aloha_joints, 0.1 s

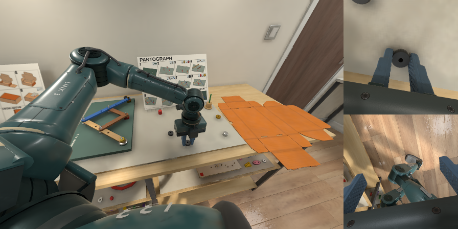R joints 85 109 -74 131 -81 98 -100, 248 -431 112, 0 0 -100, -84 -55 0, 110. L joints 105 29 -114 107 99 -71 110, 420 95 28, 0 0 -100, 59 -81 0, 25. Torso joints 308. Base. Camera 108 34 427, 72 31 -63, 40 -92 0
[1.841, 0.507, -1.981, 1.873, 1.721, -1.242, 1.919, 0.22, 1.488, 1.908, -1.283, 2.291, -1.409, 1.707, -1.753, 1.00, 0.308, 0.000, 0.000, 0.000]

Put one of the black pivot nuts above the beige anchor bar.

[1.879, 0.543, -1.967, 1.900, 1.752, -1.272, 1.991, 0.13, 1.488, 1.909, -1.283, 2.292, -1.409, 1.708, -1.752, 1.00, 0.308, 0.000, 0.000, 0.000]
